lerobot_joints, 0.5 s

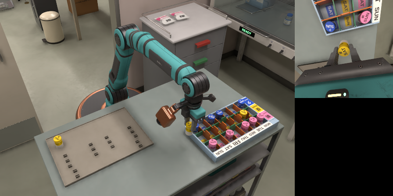R joints 7 19 70 0 90 89, 845 -98 1007, 0 0 -100, 99 -11 0, 33. Base. Camera 1380 -734 1869, -60 46 -65, 62 79 -2
{"j1.pos": 7.1, "j2.pos": 19.3, "j3.pos": 70.3, "j4.pos": -0.3, "j5.pos": 90.3, "j6.pos": 89.3, "grip.pos": 30, "forward.pos": 0.0, "left.pos": 0.0, "turn_left.pos": 0.0}

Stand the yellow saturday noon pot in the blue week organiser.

{"j1.pos": -0.8, "j2.pos": 22.7, "j3.pos": 66.1, "j4.pos": 0.0, "j5.pos": 91.0, "j6.pos": 97.1, "grip.pos": 25, "forward.pos": 0.1, "left.pos": 0.0, "turn_left.pos": 0.0}
